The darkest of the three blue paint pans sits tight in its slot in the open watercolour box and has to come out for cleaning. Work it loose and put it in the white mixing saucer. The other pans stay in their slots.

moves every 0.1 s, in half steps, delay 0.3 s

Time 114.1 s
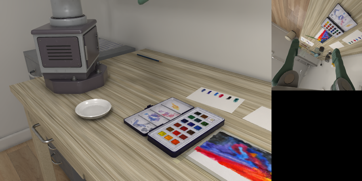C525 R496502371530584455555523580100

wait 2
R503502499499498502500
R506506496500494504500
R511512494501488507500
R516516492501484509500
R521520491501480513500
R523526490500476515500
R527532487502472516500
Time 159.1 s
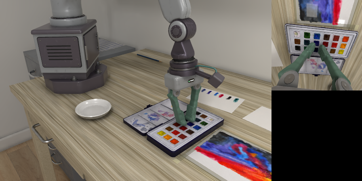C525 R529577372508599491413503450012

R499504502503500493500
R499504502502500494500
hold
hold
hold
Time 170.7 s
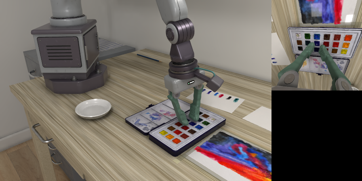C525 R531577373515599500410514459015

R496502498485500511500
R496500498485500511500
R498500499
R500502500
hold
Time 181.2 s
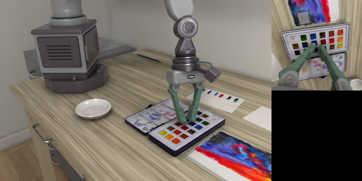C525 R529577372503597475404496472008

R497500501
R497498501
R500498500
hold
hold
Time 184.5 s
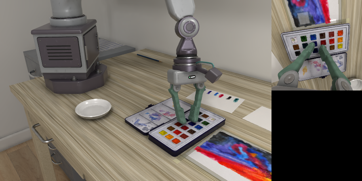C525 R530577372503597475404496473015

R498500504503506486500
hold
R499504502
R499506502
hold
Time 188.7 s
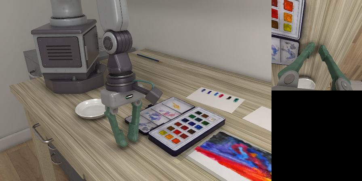C525 R491580356505599485422495438015

R495508496
R492508494
R490508492
hold
hold
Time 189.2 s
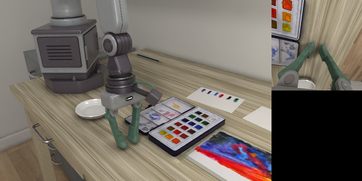C525 R491581356505599485422495438016

hold
R490508492
R489508491
R487508488
R487508488
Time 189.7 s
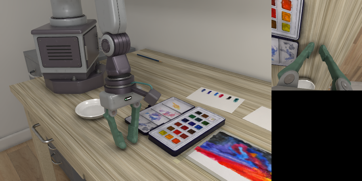C525 R491581356506599485422495438017

hold
hold
hold
R493508491504500506500
R493508491508500507500
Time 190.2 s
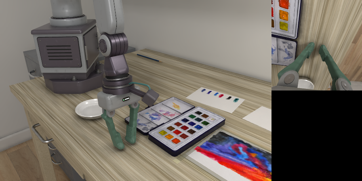C525 R490581356506599486422496438017

R495510491508500507500
R497508492507500509500
R497508492
hold
hold
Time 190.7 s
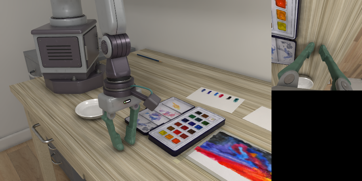C525 R490581355501600493422496438016

R497508497493500506500
R497506497489500511500
R497506497488500513500
R497506497490502513500
R497506497490502513500
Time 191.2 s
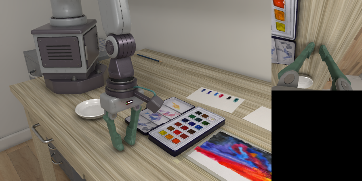C525 R490581355496599490422491438016

R497506497488500513500
R497506497492500510500
hold
hold
R498502495
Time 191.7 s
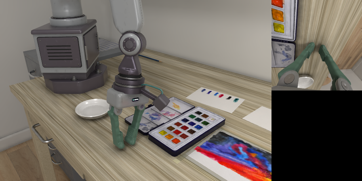C525 R490580355487598482423479440016

R498494495
R507472499
R518454503
R516464504
hold
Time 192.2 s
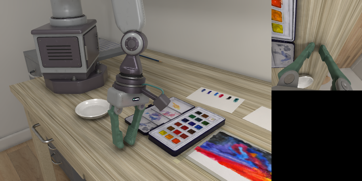C525 R490578355486597482423478440015

hold
hold
R498500510506504511515
R496498524512510522500
R499496539517512527500
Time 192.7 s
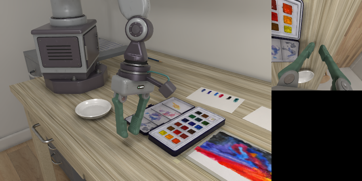C525 R492573355486597482423478440015

R503494546520510525500
R508494553522510524500
R514492560524510521500
R520492567527508520500
R523492570530508517500
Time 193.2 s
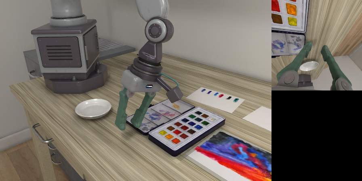C525 R492572366464593499424470443030

R528490574531508515500
R531490578530506512500
R536490582530504510500
R538490582531504508500
R539492583532504507500
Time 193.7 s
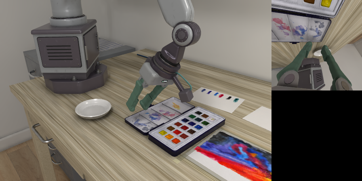C525 R499570385451584525424474440030

R541492584533504505500
R543494585531502504500
R543494585529502503500
R541496586527502502500
R539498585527500502500
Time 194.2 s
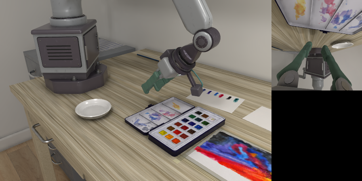C525 R510567408447570549424487436030

R536500586525500502500
R534500585521500502500
R532498586517500501500
R529496588517500501500
R526498589514500502500
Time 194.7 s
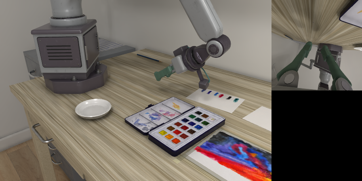C525 R520567429446556562424499435030

R523500587510500502500
R518502583507502503500
R514504577506502502500
R509506573504500502500
R506508570503500503500
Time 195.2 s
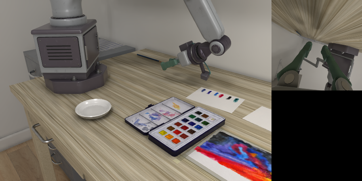C525 R527567455444547569425506434030

R504508564
R501508561
R500508558499502502500
R498508553
R496508548498500504500
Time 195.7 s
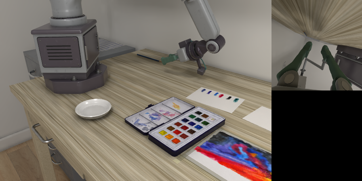C525 R529568472443544569425506434030

R496508546
R496508546499500502500
R493508543497502501500
R492508540497502503500
R493506538
